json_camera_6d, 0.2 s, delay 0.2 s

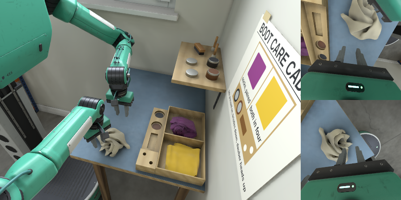R -221 181 760, -6 75 66, -67 46 -58, 30. L -132 61 831, -1 75 66, -97 -15 17, 34. Base. Camera 731, 7 -74 -66
{"right": {"position": [-0.221, 0.181, 0.760], "rotation": [0.738, 0.480, -0.474, -0.672, 0.458, -0.583], "gripper": 0.030}, "left": {"position": [-0.132, 0.061, 0.831], "rotation": [-0.227, 0.638, -0.736, -0.974, -0.153, 0.168], "gripper": 0.034}, "base": [0.000, 0.000, 0.000]}

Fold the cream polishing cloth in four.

{"right": {"position": [-0.223, 0.182, 0.761], "rotation": [0.761, 0.464, -0.453, -0.645, 0.474, -0.599], "gripper": 0.030}, "left": {"position": [-0.132, 0.061, 0.830], "rotation": [-0.227, 0.638, -0.736, -0.974, -0.153, 0.168], "gripper": 0.034}, "base": [0.000, 0.000, 0.000]}
